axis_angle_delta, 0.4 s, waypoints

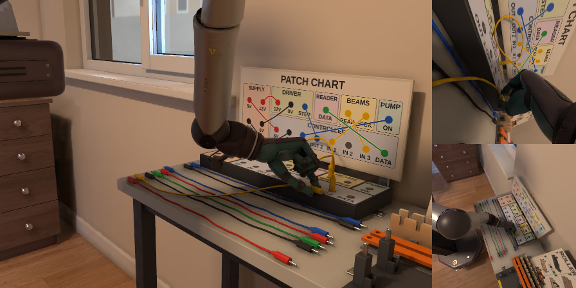R 567 -244 45, 19 -73 -65, 96 0 28, 1, tips 15 35 124, 16 58 126, 7 44 71, -10 41 63, -21 39 57. Base. Camera -98 -701 332, 64 73 -25, 75 -66 1

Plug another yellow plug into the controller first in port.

position: -0.5 0.8 4.3; rotation: 0.48 -0.79 0.38 14.1; gripper: 0.0; thumb: 0.1 0.6 -0.2; index: 0.1 -0.7 -0.2; middle: 0.0 0.0 -0.4; ring: 0.0 0.0 -0.3; little: 0.0 0.1 -0.3
base: 0.0 0.0 0.0
